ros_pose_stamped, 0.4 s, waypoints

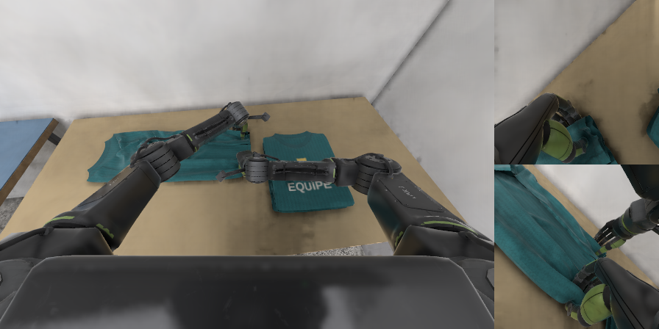R 434 15 16, 6 1 -100, 96 26 6, 26, tips 15 28 124, 21 67 124, 4 70 124, -13 68 121, -28 69 109. L 633 20 16, -5 1 -100, -100 0 5, 29, tips 15 -26 124, 21 -69 125, 4 -71 125, -13 -69 122, -27 -71 110. Base. Head 0 57. Camera 92 0 596, 54 0 -84, 0 -100 0
right_pose: {position: {x: 0.4342, y: 0.0146, z: 0.0162}, orientation: {x: 0.608, y: 0.794, z: 0.022, w: 0.023}}
right_gripper: {position: 0.0260}
right_thumb: {thumb_x: 0.0154, thumb_y: 0.0276, thumb_z: 0.1238}
right_index: {index_x: 0.0208, index_y: 0.0674, index_z: 0.1245}
right_middle: {middle_x: 0.0041, middle_y: 0.0700, middle_z: 0.1242}
right_ring: {ring_x: -0.0127, ring_y: 0.0676, ring_z: 0.1214}
right_little: {little_x: -0.0275, little_y: 0.0691, little_z: 0.1093}
left_pose: {position: {x: 0.6332, y: 0.0203, z: 0.0161}, orientation: {x: 0.708, y: -0.706, z: -0.020, w: 0.015}}
left_gripper: {position: 0.0291}
left_thumb: {thumb_x: 0.0150, thumb_y: -0.0262, thumb_z: 0.1239}
left_index: {index_x: 0.0211, index_y: -0.0695, index_z: 0.1250}
left_middle: {middle_x: 0.0041, middle_y: -0.0710, middle_z: 0.1250}
left_ring: {ring_x: -0.0127, ring_y: -0.0688, ring_z: 0.1216}
left_little: {little_x: -0.0273, little_y: -0.0708, little_z: 0.1095}
base: {forward: 0.0000, left: 0.0000, turn_left: 0.000}
head: {pan: 0.001, tilt: 1.001}

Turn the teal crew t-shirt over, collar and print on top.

right_pose: {position: {x: 0.4387, y: 0.0158, z: 0.0148}, orientation: {x: 0.608, y: 0.794, z: 0.015, w: 0.021}}
right_gripper: {position: 0.0002}
right_thumb: {thumb_x: 0.0178, thumb_y: 0.0548, thumb_z: 0.1148}
right_index: {index_x: 0.0207, index_y: 0.0546, index_z: 0.1213}
right_middle: {middle_x: 0.0042, middle_y: 0.0623, middle_z: 0.1234}
right_ring: {ring_x: -0.0127, ring_y: 0.0648, ring_z: 0.1213}
right_little: {little_x: -0.0274, little_y: 0.0660, little_z: 0.1093}
left_pose: {position: {x: 0.6297, y: 0.0197, z: 0.0146}, orientation: {x: 0.707, y: -0.706, z: -0.020, w: 0.015}}
left_gripper: {position: 0.0000}
left_thumb: {thumb_x: 0.0181, thumb_y: -0.0532, thumb_z: 0.1148}
left_index: {index_x: 0.0204, index_y: -0.0536, index_z: 0.1210}
left_middle: {middle_x: 0.0041, middle_y: -0.0611, middle_z: 0.1226}
left_ring: {ring_x: -0.0127, ring_y: -0.0633, ring_z: 0.1216}
left_little: {little_x: -0.0273, little_y: -0.0652, little_z: 0.1095}
base: {forward: 0.0001, left: -0.0001, turn_left: 0.000}
head: {pan: -0.001, tilt: 1.001}
